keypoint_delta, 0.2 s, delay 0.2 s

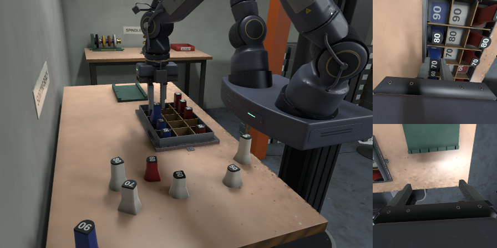R -105 181 1137, 0 100 0, -35 0 94, 110. L -74 284 768, 0 100 0, 94 0 35, 23. Base. Camera 364, 2 41 91, 100 -5 0

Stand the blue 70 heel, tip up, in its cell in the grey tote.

R500500500 L500523501479500491521500507 B500500500
